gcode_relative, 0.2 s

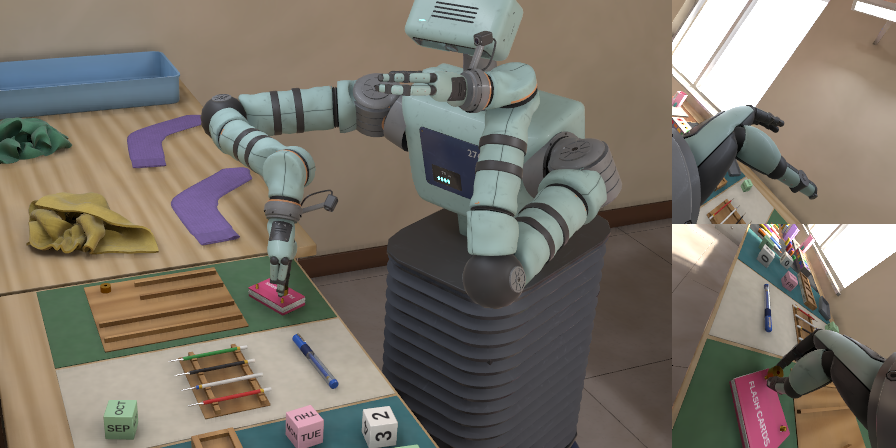R 512 -90 48, 1 0 -100, 83 56 0, 7, tips 13 25 104, 13 52 105, 5 38 53. L 458 77 449, 52 -85 -1, -84 -51 -20, 81, tips 13 10 103, 18 -89 104, 3 -89 105. Base. Camera 1491 948 868, -66 -61 -44, -70 72 4

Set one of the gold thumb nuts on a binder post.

T1 G91 G1 X0.5 Y-0.1 Z-4.4 A0.0 B0.0 C0.0 S0.0
T1 M100 (index) 0.0 -1.1 0.1
